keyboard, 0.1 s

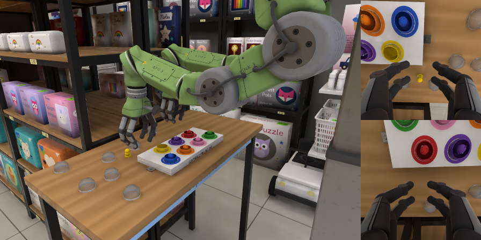R -33 325 959, -1 100 3, -61 1 -79, 27, tips 18 -22 147, 18 21 147, -18 22 147, -18 -22 147. L -141 321 726, -4 100 4, -61 1 -79, 47, tips 18 31 147, 18 -31 146, -18 -31 146, -18 31 147. Base. Camera 403, -1 33 94, 100 2 0

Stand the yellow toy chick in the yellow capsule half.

R> a16 s17 L> a15 f1 s16
